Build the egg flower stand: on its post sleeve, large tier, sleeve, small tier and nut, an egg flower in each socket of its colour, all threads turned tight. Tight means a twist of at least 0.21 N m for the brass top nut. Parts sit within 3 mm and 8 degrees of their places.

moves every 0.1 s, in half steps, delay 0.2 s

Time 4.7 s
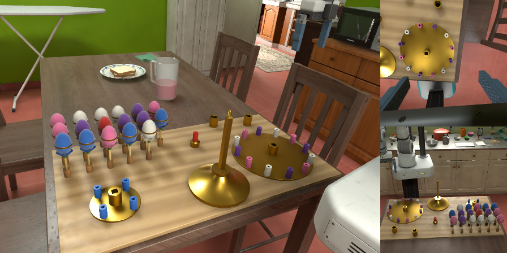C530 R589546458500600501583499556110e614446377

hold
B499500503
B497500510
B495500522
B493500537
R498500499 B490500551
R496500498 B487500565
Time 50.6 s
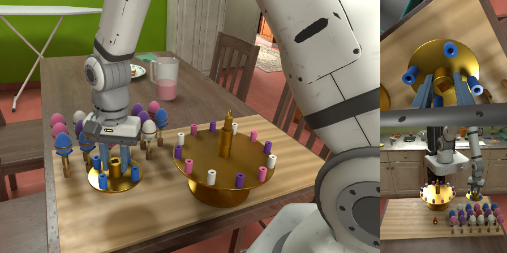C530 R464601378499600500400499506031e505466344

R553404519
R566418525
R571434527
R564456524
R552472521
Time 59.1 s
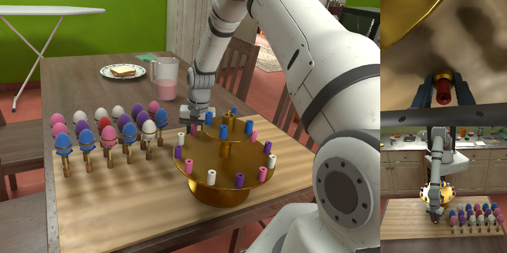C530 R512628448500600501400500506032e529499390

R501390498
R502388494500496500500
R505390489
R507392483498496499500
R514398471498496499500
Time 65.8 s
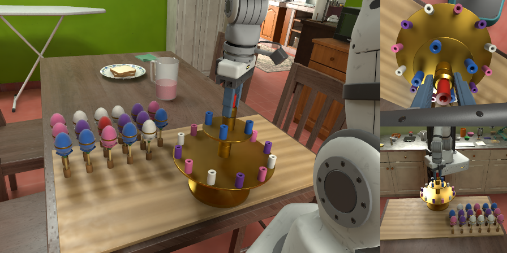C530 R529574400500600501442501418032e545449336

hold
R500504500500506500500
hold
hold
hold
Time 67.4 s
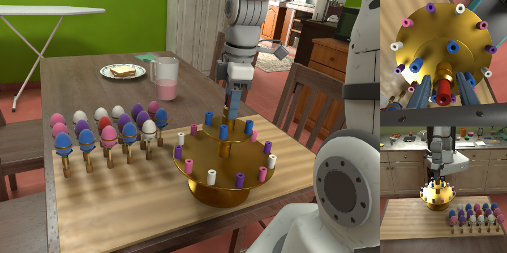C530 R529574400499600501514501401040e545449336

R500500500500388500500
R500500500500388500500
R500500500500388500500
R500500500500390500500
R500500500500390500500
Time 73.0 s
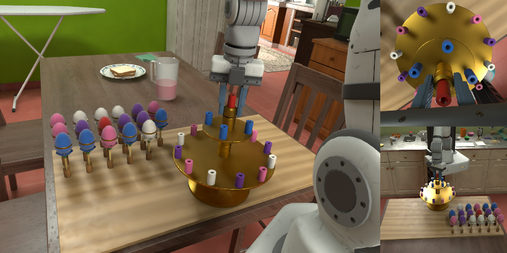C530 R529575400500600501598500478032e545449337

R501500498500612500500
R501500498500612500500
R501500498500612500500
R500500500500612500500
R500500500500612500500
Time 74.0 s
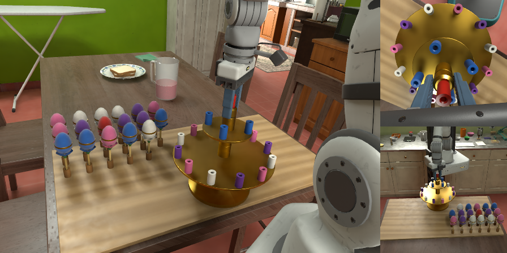C530 R529575400500600501443501418032e545449337

R500500500500528500500
hold
hold
hold
R500500500500454500500
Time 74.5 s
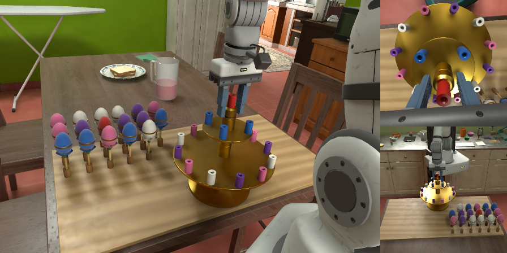C530 R529575400500600501411500455041e545449337

R500500500500408500500
R500500500500382500500
R500500500500380500500
R500500500500380500500
R500500500500380500500
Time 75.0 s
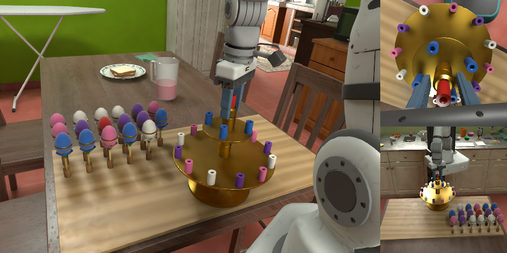C530 R529575400500600501453501412041e545449337

R500498500500380500500
R500498500500382500500
R500500500500382500500
R500500500500380500500
R500500500500380500500
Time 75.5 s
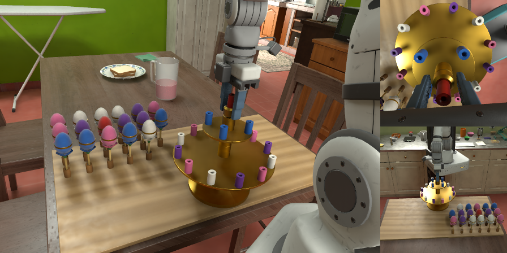C530 R529575400500600501552501415041e545449337

R501500498500380500500
R501500498500380500500
R500500500500380500500
R500500500500382500500
R500500500500382500500
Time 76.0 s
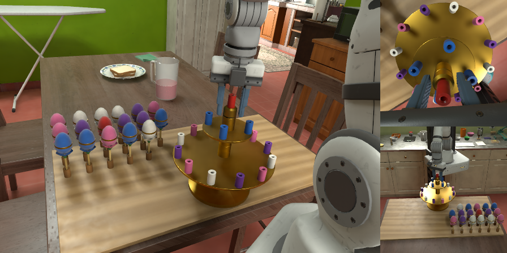C530 R529575400500600501600500503041e545449337

R500500500500380500500
R500498500500380500500
R500498500500380500500
R500500500502380501500
R500500500502380501500
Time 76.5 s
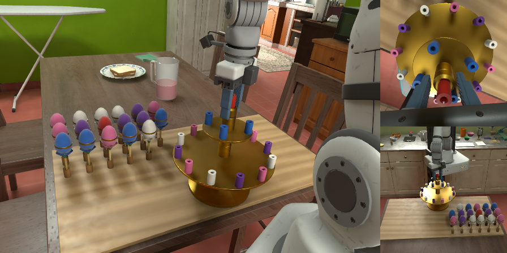C530 R529575400500600500548500588041e545449337

R502500501501382498500
R502500501501382498500
R500500500500380500500
R500500500500380500500
R500500500500380500500
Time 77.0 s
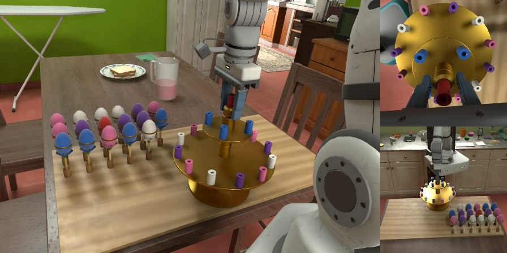C530 R529575400500600501448499585041e545449337

R500500500500380500500
R500500500500388500500
R500498500502428501500
R500498500502470501500
hold
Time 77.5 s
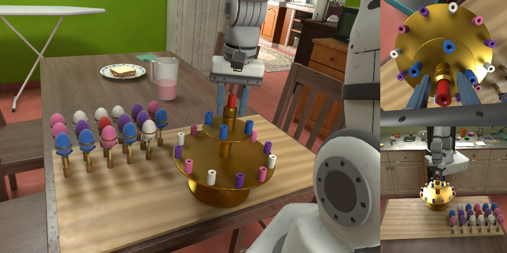C530 R529575400500600501400500502041e545449337

R500500500500500500486
hold
hold
hold
hold
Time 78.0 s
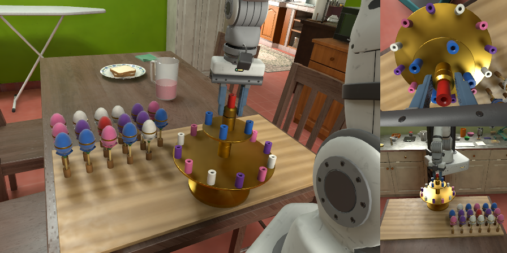C530 R529575400500600501400500496032e545449337

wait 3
R500500500500544500500
R500500500500588500500
R500500500499610502500
R500500500499610502500
R500500500499612502500
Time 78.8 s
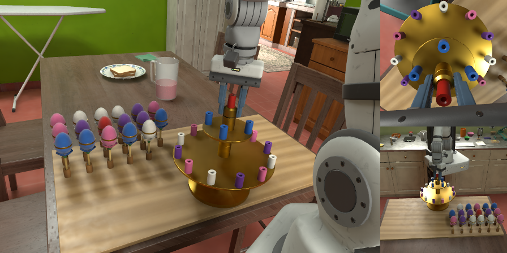C530 R529575400500600501406499534031e545449337

R500500500500612500500
R500500500500612500500
R500500500499612502500
R501500498499612502500
R501500498499612502500
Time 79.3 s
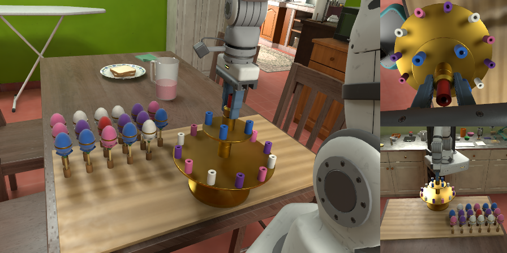C530 R529575400500600501475499597031e545449337

R501500498500612500500
R501500498500612500500
R501500498500612500500
R501500498499610502500
R501500498499610502500
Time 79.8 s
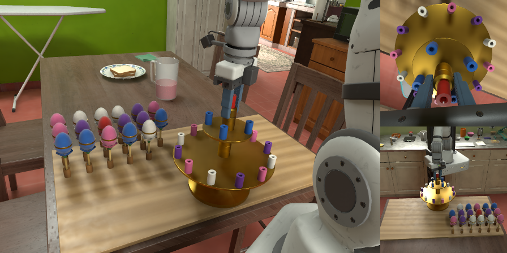C530 R529575400500600501567499575031e545449337

R501500498499612502500
R501500498499612502500
R501500498499612502500
R501500498499612502500
R501500498499612502500
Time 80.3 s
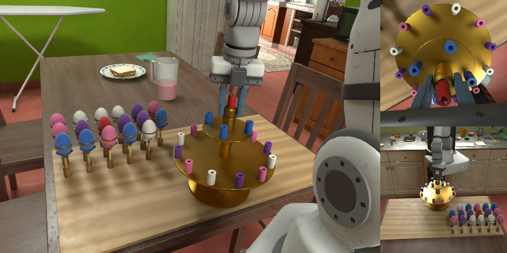C530 R529575400500600502599500487031e545449337

R501500498499612502500
R501500498499612502500
R501500498499612502500
R500500500499612502500
R500500500500612500500
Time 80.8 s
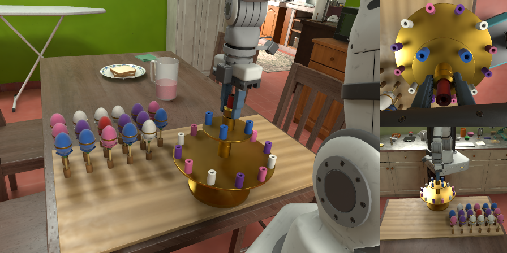C530 R529575400500600501545501410031e545449337

R500500500500612500500
R500500500500612500500
R500500500500612500500
R500500500500612500500
R500500500500604500510
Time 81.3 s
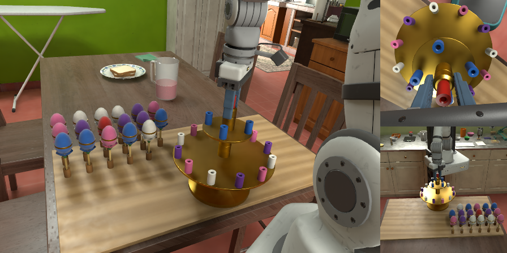C530 R529575400500600501451501413031e545449337

R500500500500568500509
hold
hold
hold
hold
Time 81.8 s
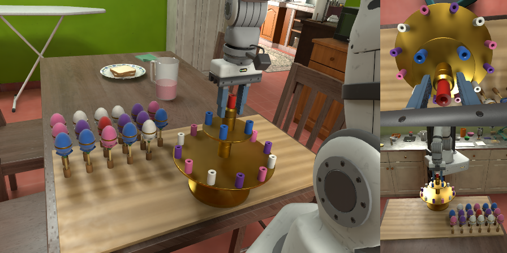C530 R529575400500600501410500456040e545449337

R500500500500456500500
R500500500500414500500
R500500500500390500500
R500500500500390500500
R501500498500388500500
R501500498500388500500
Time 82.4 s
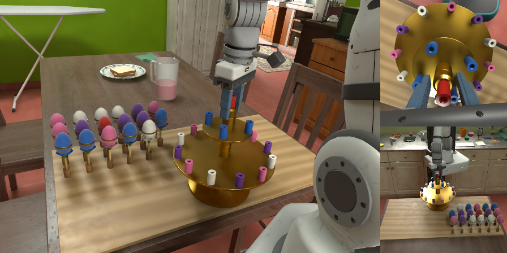C530 R529575400500600501449501414040e545449337

R500500500500388500500
R500500500500388500500
R500500500500388500500
R500498500500390500500
R500498500500390500500
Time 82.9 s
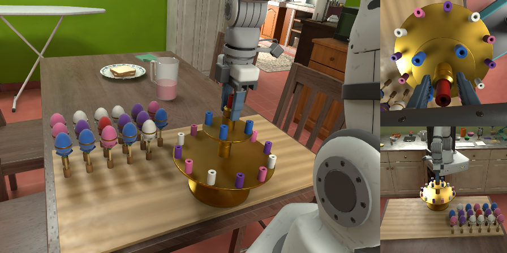C530 R529575400500600501543501410040e545449337

R500500500500388500500
R500500500500388500500
R500500500500388500500
R500500500500388500500
R500500500500388500500
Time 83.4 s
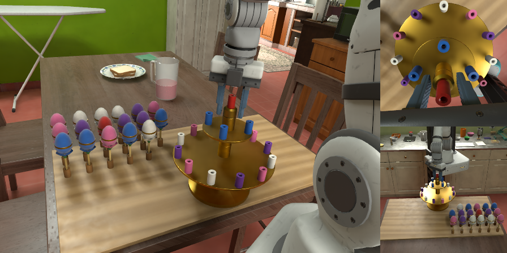C530 R529575400500600501599501485040e545449337

R500500500500388500500
R500500500501388498500
R500500500503388499500
R500500500500390500500
R500498500500390500500
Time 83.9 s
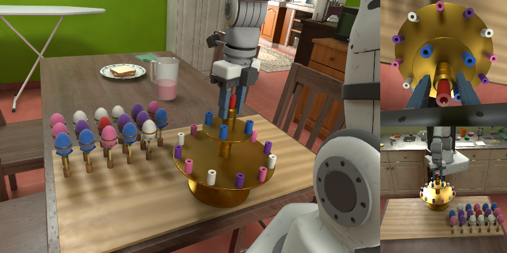C530 R529575400500600501568499574040e545449337

R502500501500388500500
R500500500500388500500
R500500500500388500500
R500500500500388500500
R500500500502388501500
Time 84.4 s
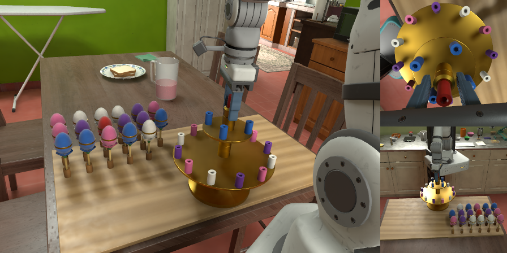C530 R529575400500600501477499597040e545449337

R501500498502388501500
R500498500500390500500
R500498500501390498500
R500500500501396498500
R500500500500430500500
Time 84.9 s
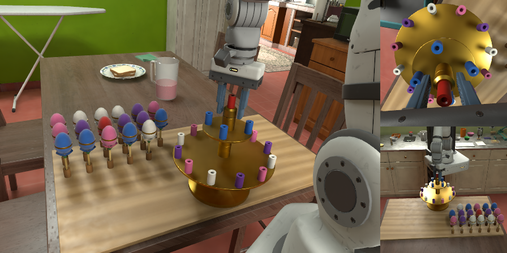C530 R529575400500600501407499536040e545449337

R500500500
hold
R500500500500500500486
hold
hold
hold
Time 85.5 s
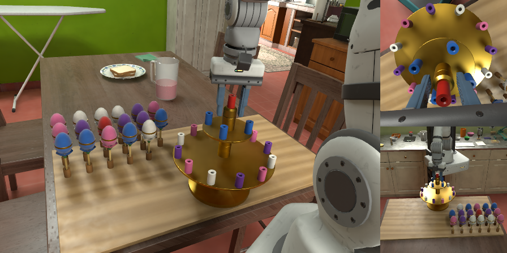C530 R529575400500600501400500496040e545449337

hold
hold
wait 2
R500500500500544500500
R500500500500588500500
R500500500500610500500
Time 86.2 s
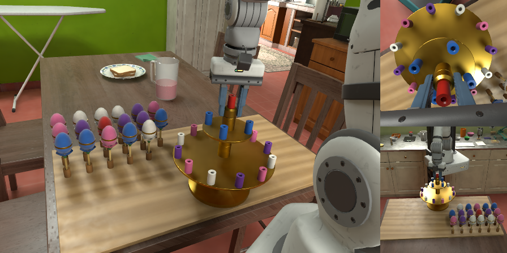C530 R529575400500600501400500497031e545449337

R500500500500610500500
R500500500500612500500
R500500500500612500500
R500500500500612500500
R500500500500612500500
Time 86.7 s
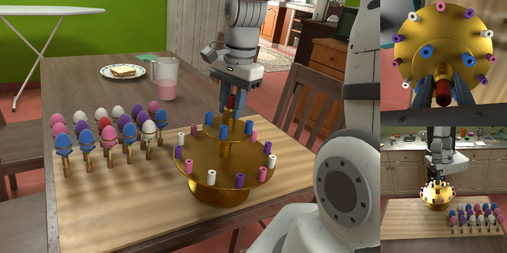C530 R529575400500600501440499580031e545449337

R500500500500612500500
R500500500500612500500
R500500500500612500500
R500500500500612500500
R500500500500612500500
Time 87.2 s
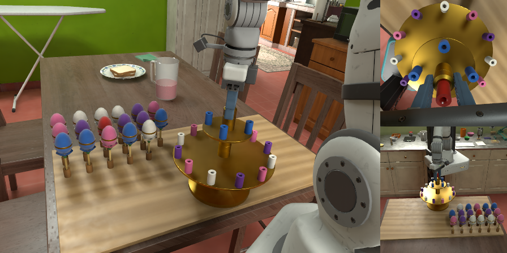C530 R529575400500600501533499595031e545449337

R500500500500612500500
R500500500500612500500
R500500500500612500500
R500500500500612500500
R500500500500612500500
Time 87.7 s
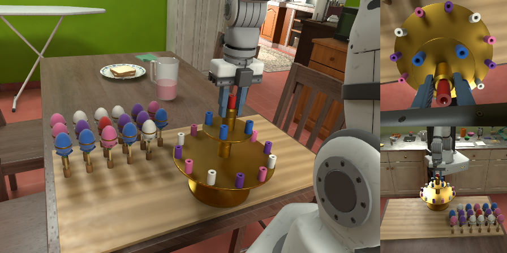C530 R529575400500600501597500526031e545449337

R500500500500612500500
R500500500500612500500
R500500500502610501500
R500500500502610501500
R500500500500612500500
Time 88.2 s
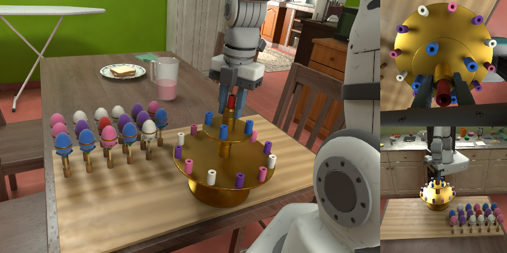C530 R529575400500600501575500434031e545449337

R500500500499612502500
R500500500501612503500
R500500500500612500500
R500500500500612500500
R500500500500612500500
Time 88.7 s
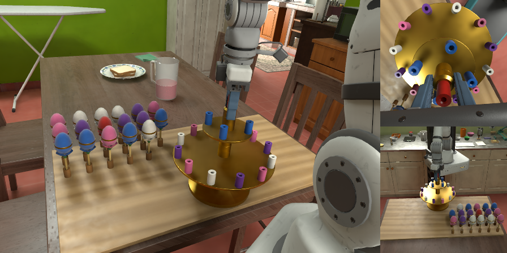C530 R529575400500600501488501401031e545449337

R500500500500612500500
R500500500500604500510
R500500500500568500509
R500500500500528500500
hold
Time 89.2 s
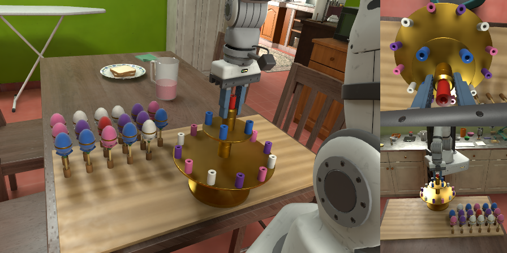C530 R529575400500600501413500451031e545449337

R500500500500500500500
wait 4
R501500498500454500500
R501500498500408500500
R500500500500384500500
R500500500500382500500
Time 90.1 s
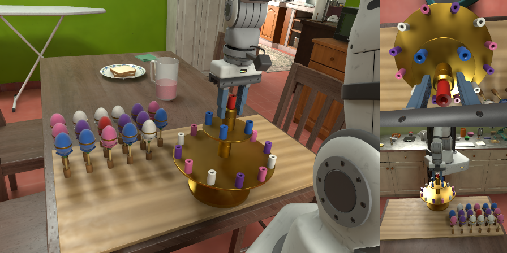C530 R529576400500600501415500447040e545449337

R500500500500380500500
R500498500500380500500
R500498500500382500500
R500500500500382500500
R500500500500382500500
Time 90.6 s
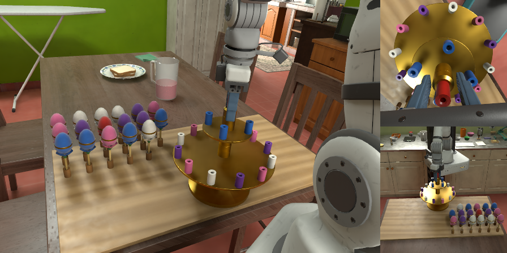C530 R529576400500600501502501400040e545449337

R500500500500382500500
R500500500500382500500
R500500500500382500500
R500500500500380500500
R500500500500380500500
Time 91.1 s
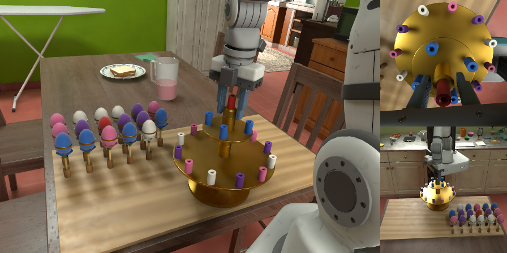C530 R529576400500600501587501451040e545449337

R500500500500382500500
R500500500500390500500
R500498500500428500500
R500498500500470500500
hold
